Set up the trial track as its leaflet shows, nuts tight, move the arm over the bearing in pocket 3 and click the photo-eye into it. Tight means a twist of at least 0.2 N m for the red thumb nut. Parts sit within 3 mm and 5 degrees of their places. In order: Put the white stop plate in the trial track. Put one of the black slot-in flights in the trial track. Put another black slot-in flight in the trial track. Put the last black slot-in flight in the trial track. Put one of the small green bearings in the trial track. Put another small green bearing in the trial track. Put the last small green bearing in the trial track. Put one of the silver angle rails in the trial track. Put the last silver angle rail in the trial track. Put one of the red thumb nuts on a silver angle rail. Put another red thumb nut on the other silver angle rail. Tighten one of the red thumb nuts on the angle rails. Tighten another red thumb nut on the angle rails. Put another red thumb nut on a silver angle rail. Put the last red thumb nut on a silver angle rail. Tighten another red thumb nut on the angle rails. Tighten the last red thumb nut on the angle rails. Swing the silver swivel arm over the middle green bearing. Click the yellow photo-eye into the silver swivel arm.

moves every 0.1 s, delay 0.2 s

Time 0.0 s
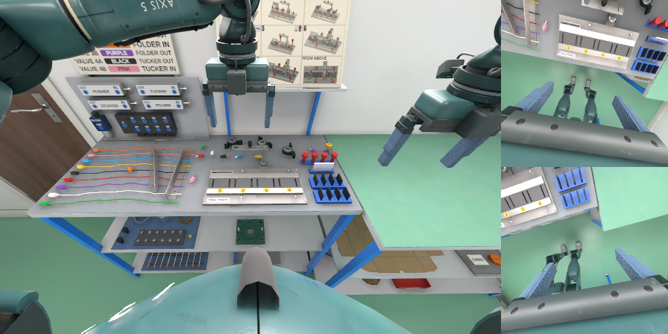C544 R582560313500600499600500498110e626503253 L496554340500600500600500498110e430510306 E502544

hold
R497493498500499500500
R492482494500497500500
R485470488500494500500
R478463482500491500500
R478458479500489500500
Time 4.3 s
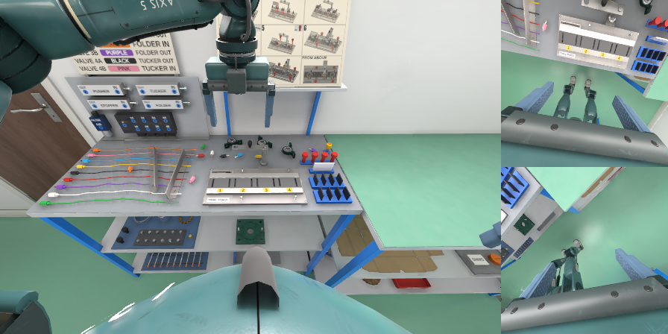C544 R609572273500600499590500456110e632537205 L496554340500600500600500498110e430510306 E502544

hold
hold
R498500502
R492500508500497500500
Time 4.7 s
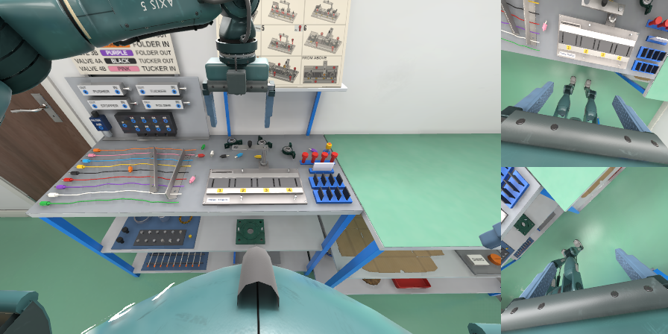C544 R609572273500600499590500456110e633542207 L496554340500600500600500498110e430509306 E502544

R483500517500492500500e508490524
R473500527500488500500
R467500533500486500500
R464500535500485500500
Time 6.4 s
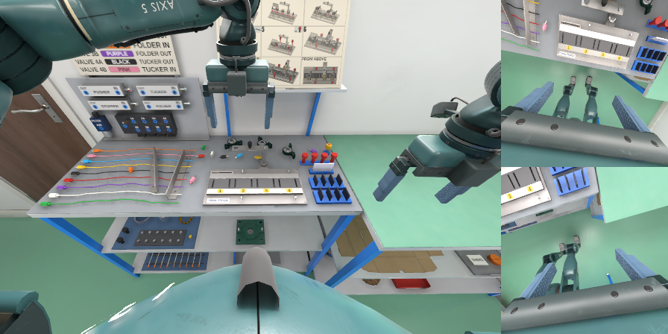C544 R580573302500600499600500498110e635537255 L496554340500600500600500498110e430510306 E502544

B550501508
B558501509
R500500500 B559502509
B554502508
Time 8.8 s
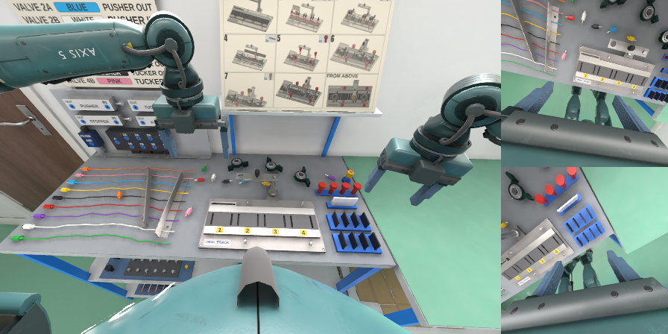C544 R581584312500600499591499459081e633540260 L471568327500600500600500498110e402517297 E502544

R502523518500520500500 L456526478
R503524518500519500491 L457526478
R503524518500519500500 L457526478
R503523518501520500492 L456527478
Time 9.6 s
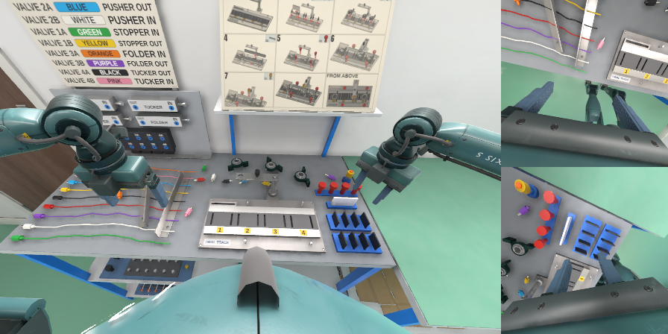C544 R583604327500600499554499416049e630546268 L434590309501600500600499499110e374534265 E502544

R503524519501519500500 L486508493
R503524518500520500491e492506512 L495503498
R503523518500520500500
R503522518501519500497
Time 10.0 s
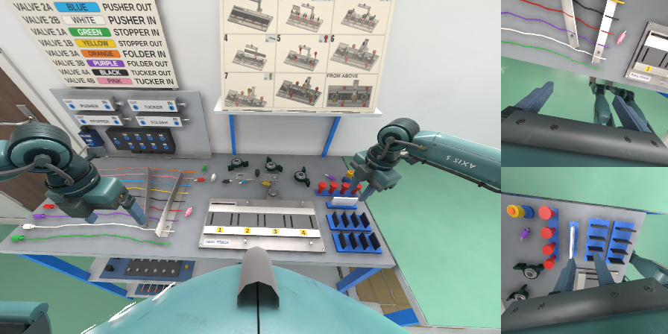C544 R585614335500600499528499404033e626550273 L423597303501600500600499499110e369538251 E502544

R502521513501514500500
R501518508500509500500
R501511504500505500500
hold
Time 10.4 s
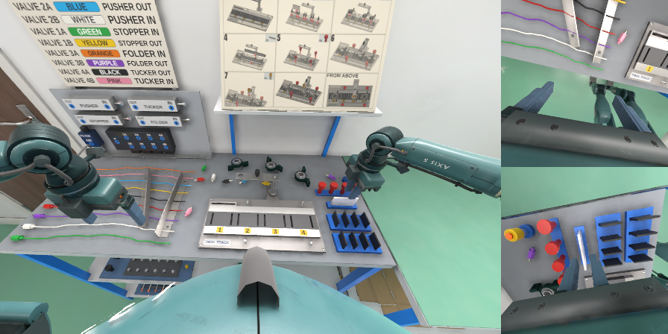C544 R586623341500600499502499400022e623553278 L423597303500600500600500499110e369538250 E502544

hold
R500499500
hold
hold
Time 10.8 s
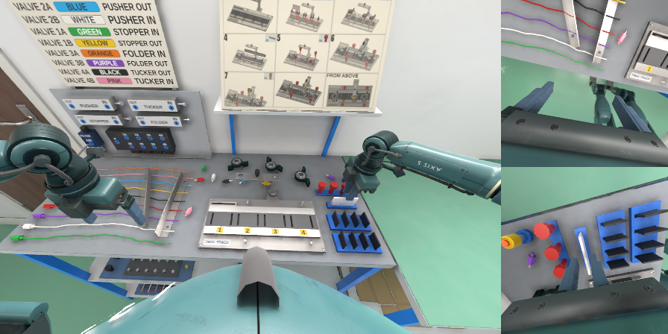C544 R586626342500600499497499400022e622555279 L423597303500600500600500499110e369538251 E502544

R500507499500499499500
R500514499
R500517499
R500515500
R500510500
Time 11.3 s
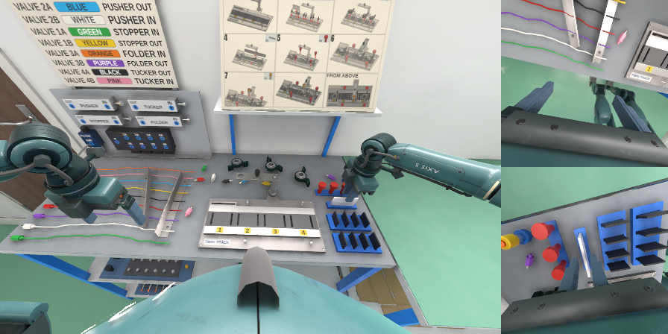C544 R586629342501600499498499400022e621556279 L423597303500600500600500499110e369538251 E502544

R500503500
hold
R500500500500500500478
R500500500
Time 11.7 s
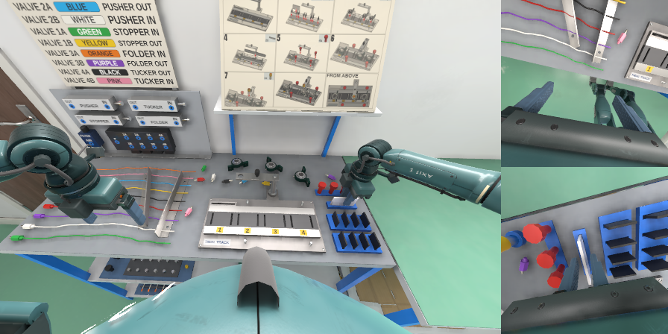C544 R586633342500600499498499400022e620557279 L423597303500600500600500499110e369538251 E502544

hold
hold
hold
hold
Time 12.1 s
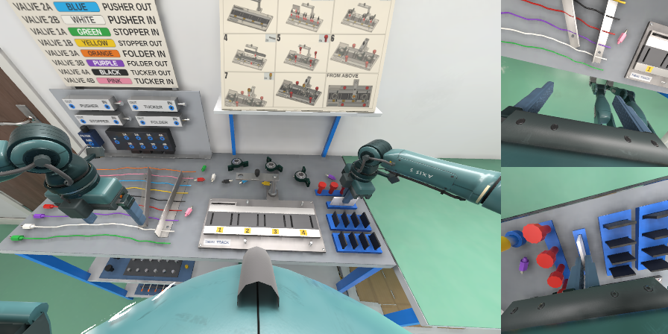C544 R586633342500600499498499400004e621557279 L423597303500600500600500499110e369538251 E502544

R500498500
R499486500
R494474500
R476475500
R456484500
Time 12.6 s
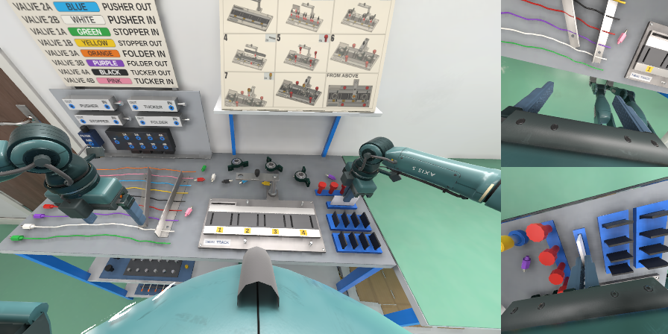C544 R586629342500600499498499400004e621557279 L423597303500600500600500499110e369538250 E502544

R445492500
R442496499
R443498499
R443498499
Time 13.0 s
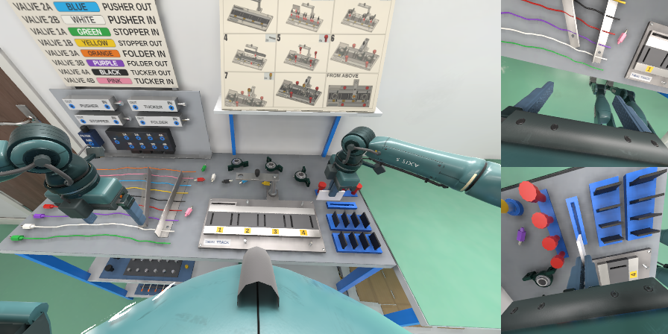C544 R568623342501600499498499400004e617556284 L423597303500600500600500499110e369538251 E502544

R443498500
R443498500e464501525
R443498500
R442498499
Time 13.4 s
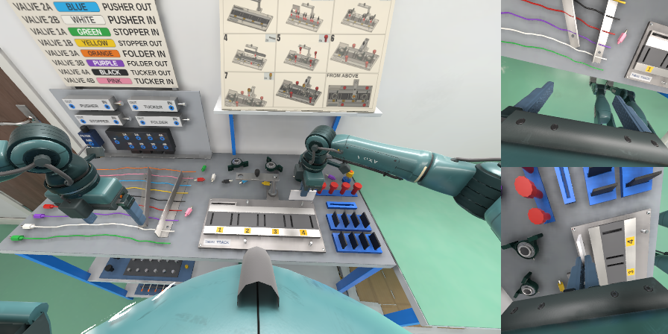C544 R544622341501600499498499400004e604558295 L423597303500600500600500499110e369538251 E502544

R443499499
R443498500
R443498500
R443498499
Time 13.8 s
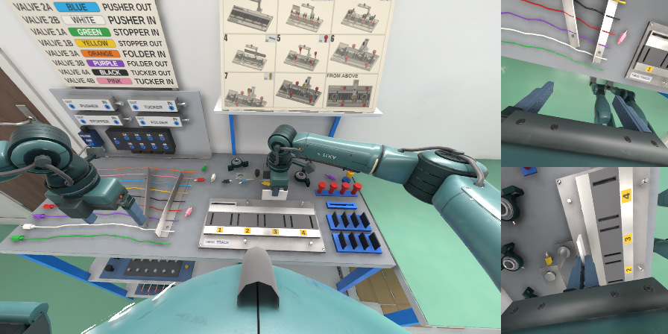C544 R520622341501600499498499400004e587559304 L423597303500600500600500499110e369538251 E502544

R443498499
R443498499
R445500500
R450504500
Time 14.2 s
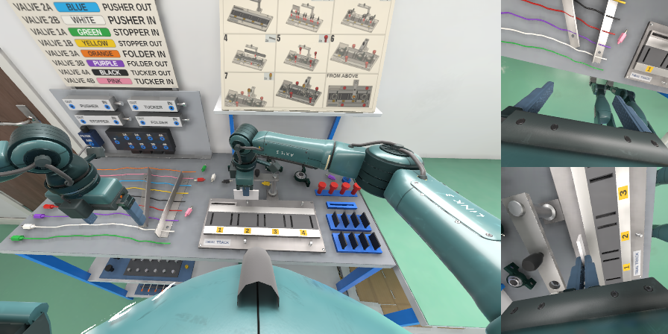C544 R496621341501600499498499400004e566560308 L423597303500600500600500499110e369538251 E502544

R467512500
R484518499
R495515500
hold
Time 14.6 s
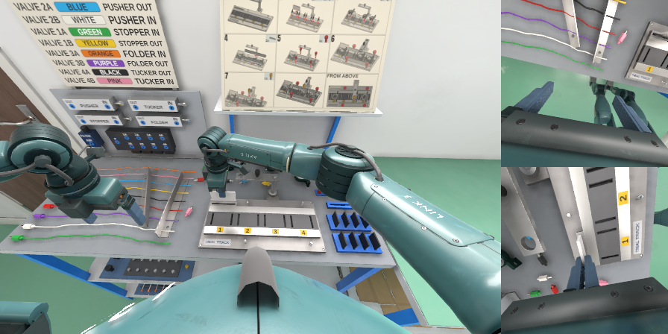C544 R478624341501600499498499400004e545560307 L423597303500600500600500499110e370538251 E502544

hold
R501500500500501500500
hold
hold
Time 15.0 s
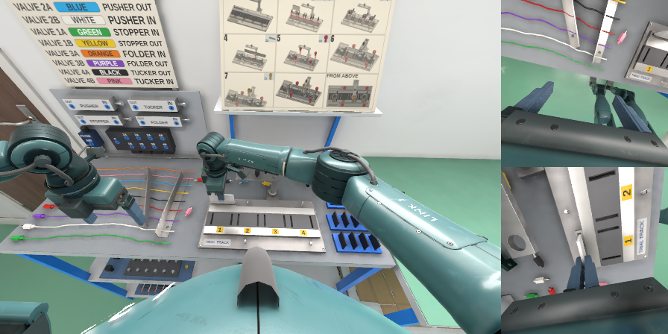C544 R477627340501600500498500400004e543561306 L423597303500600500600500499110e369538251 E502544

R500504501
R500509502
R500511501
R500510500
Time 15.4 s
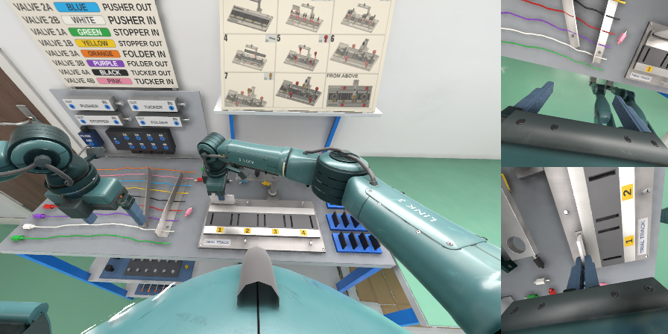C544 R478628341501600500497500400004e543562306 L423597303500600500600500499110e369538251 E502544

R500506500
hold
R500501500
hold
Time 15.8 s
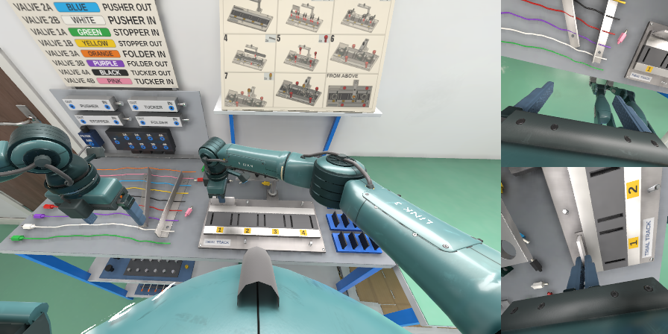C544 R478631341501600500498500400004e542563305 L423597303500600500600500499110e369538251 E502544

R500501500500500500514
R500501500500500500511
hold
hold
R500498500
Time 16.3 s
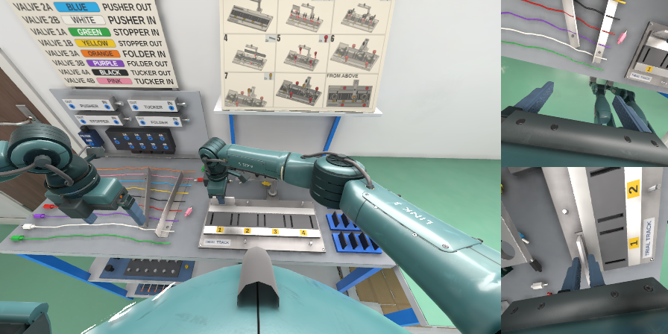C544 R478631341501600500498500400015e542563305 L423597303500600500600500499110e369538251 E502544

R500487500
R502475499500499500500
R511472496500494500500
R522477493500490500500
R532488489500485500500
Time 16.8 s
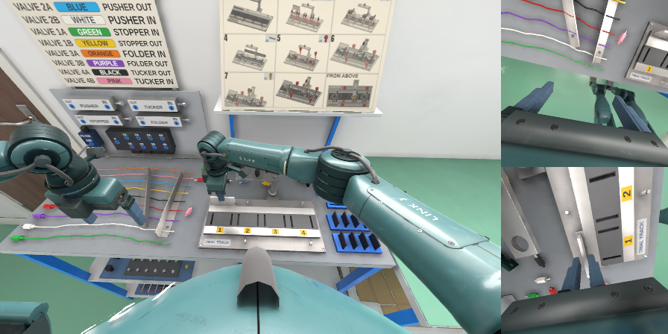C544 R478624341501600500499500400015e544561306 L423597303500600500600500499110e369538251 E502544

R538498487500482500500
R541504486499481499500
R541505485499481499504
R541505485499480500500
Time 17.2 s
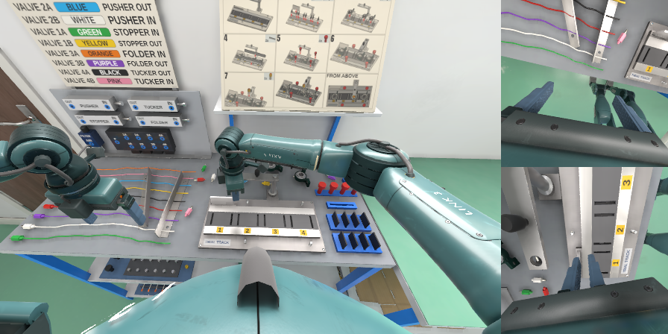C544 R492620336500600501521500402015e560558309 L423597303500600500600500499110e369538251 E502544

R542505485499480500497
R542504486499481500500
R542504486500481499500
R541504485500480499500
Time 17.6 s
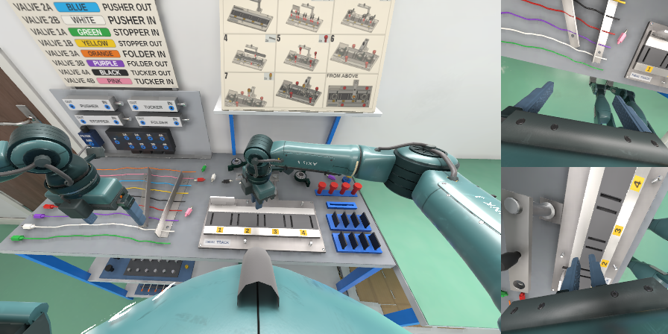C544 R509622330500600500548500412016e578558307 L423597303500600500600500499110e369538251 E502544

R541504485499480500500
R541504486499481500500
R542504485499481500500
R541504485500480500505
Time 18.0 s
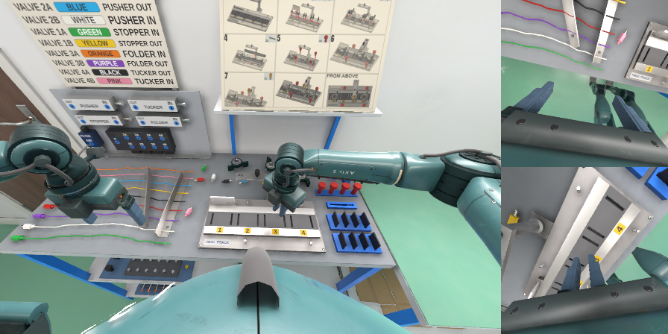C544 R527624324500600500571499429016e595557301 L423597303500600500600500499110e369538251 E502544

R541504486500480500500
R541504486500481499500
R542504486499481499500
R541504486499480500500
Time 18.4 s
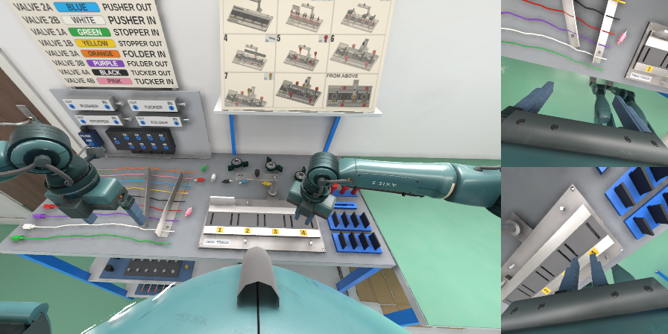C544 R544625318500600500588500452021e610555291 L423597303500600500600500499110e369538251 E502544

R541504486500480500500
R541504485500480500500
R539504486500481500503
R531507489500486500500
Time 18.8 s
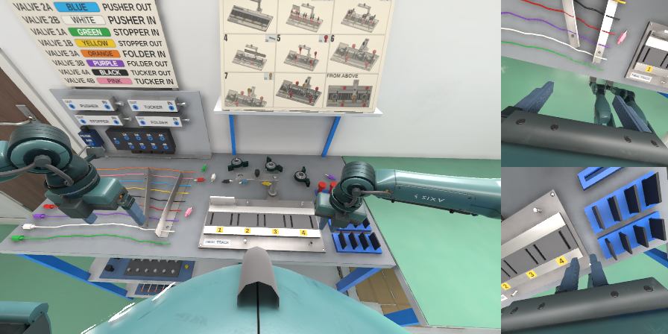C544 R561627312500600499598500479021e623552278 L423597303500600500600500499110e369538251 E502544

R521509493500490500496
R510506497
hold
R500500500
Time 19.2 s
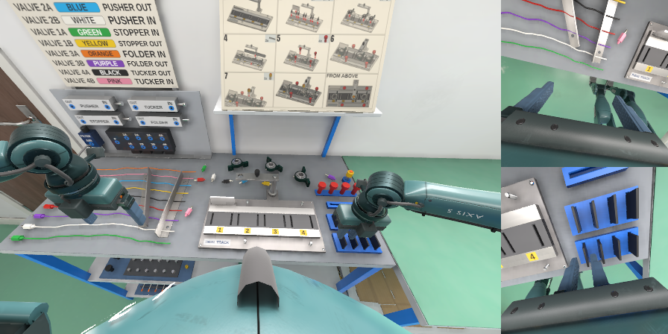C544 R573630308500600499600500498019e630550266 L423597303500600500600500499110e369538251 E502544

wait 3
R499506500
R499512501
R500515500
R500513500
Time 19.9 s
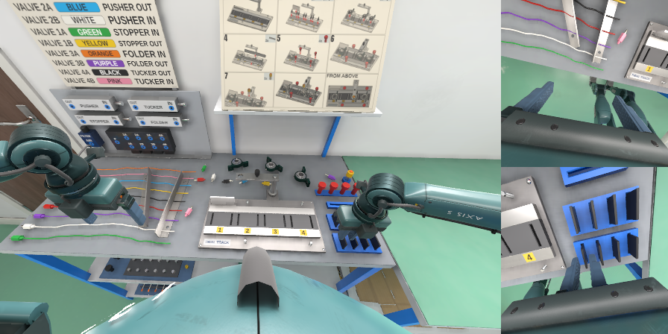C544 R573631308500600499600500498018e630550266 L423597303500600500600500499110e369538251 E502544

R500508500
R500503500
hold
R500500500500500500482
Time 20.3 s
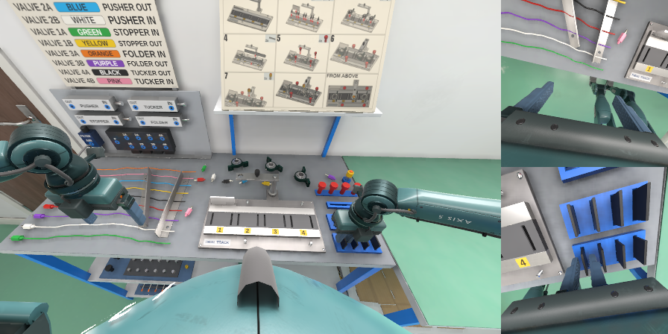C544 R573636308500600499600500498018e629552267 L423597303500600500600500499110e369538251 E502544

hold
hold
hold
R500498500
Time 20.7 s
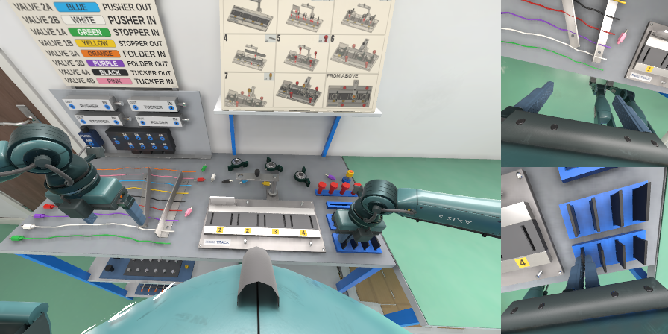C544 R573636308500600499600500498004e629552267 L423597303500600500600500499110e369538251 E502544

R499487500
R495477501
R479477504
R463484507
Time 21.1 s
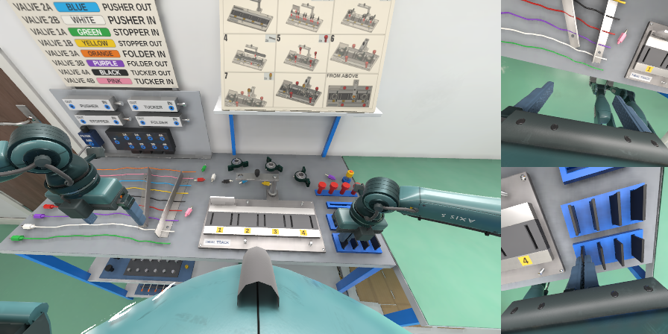C544 R572632308500600499600500498003e629552267 L423597303500600500600500499110e369538251 E502544

R451491509e474505541
R449497510e468506543
R447500509
R447501509500500500500
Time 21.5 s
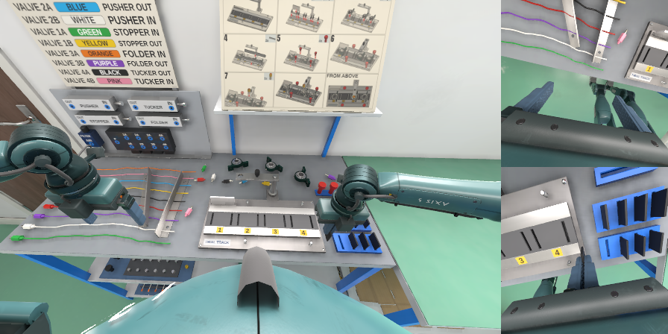C544 R557626311500600499600500498003e624552277 L423597303500600500600500499110e369538251 E502544

R447500509
R447500510
R448500509
R448500509
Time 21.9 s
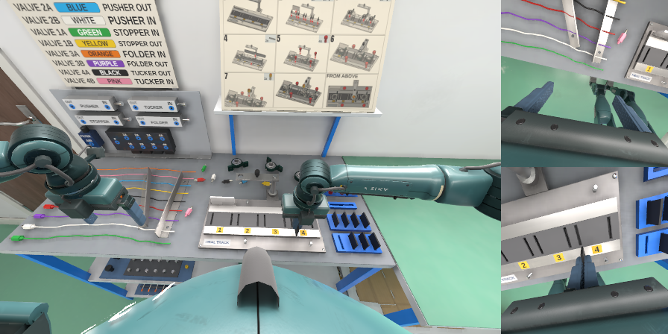C544 R535627315501600499600499498003e607556293 L423597303500600500600500499110e369538251 E502544

R447500510
R446500510
R447500510
R448500509
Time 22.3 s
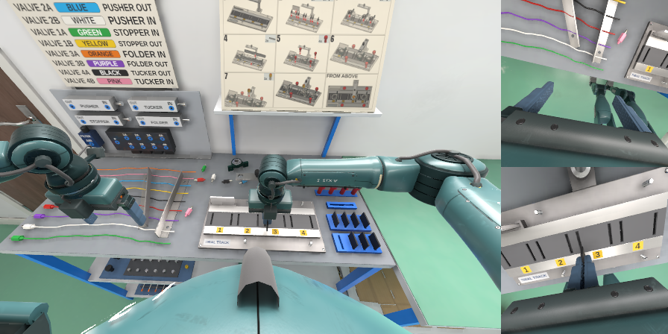C544 R512627319501600499600499498003e587559304 L423597303500600500600500499110e369538251 E502544

R448500509
R447500510
R447500510
R450500509
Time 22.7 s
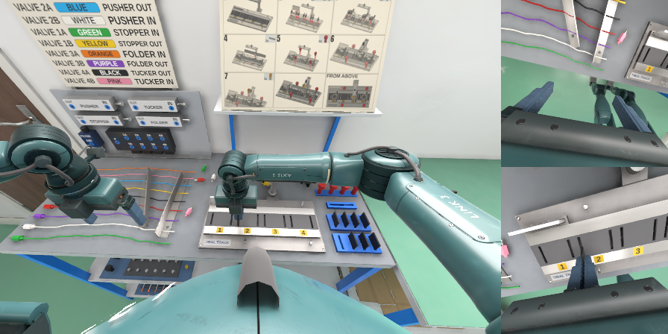C544 R490627322501600499600499498003e565561308 L423597303500600500600500499110e369538251 E502544

R461504507
R475508505
R489508503
R497503502
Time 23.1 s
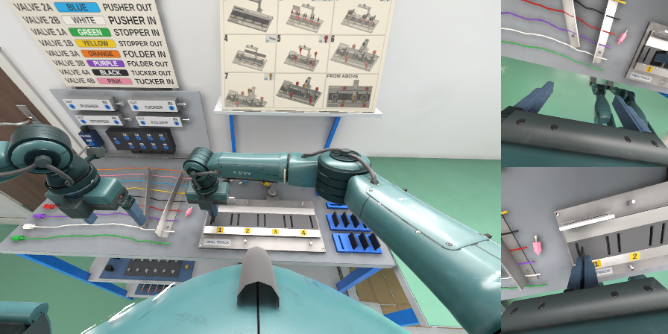C544 R472628326501600499600499498003e544561307 L423597303500600500600500499110e370538251 E502544

hold
hold
R500505500
R500510500
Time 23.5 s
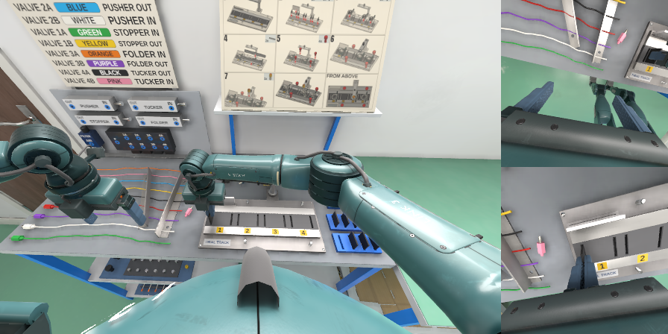C544 R470629326501600500600499498003e541562306 L423597303500600500600500499110e369538251 E502544

R500512500
R500510500
R500507500
hold
